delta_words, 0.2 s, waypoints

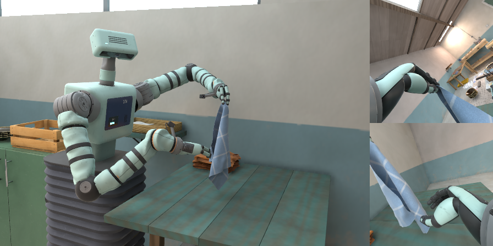R 79 327 1284, 47 45 76, 85 0 -52, 28, tips 13 19 104, 18 60 105, 3 59 106. L 163 139 1370, 10 66 -74, -9 75 66, 0, tips 12 -36 105, 20 -41 105, 3 -40 107. Base. Camera 1324, 0 16 99, 100 -3 0

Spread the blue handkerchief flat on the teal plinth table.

R right 8 up 11 away 21 tipaway 1 cw 6 close 1t500500500i500500500m500500500 L right 0t502486495i498508497m501505497 B500500500
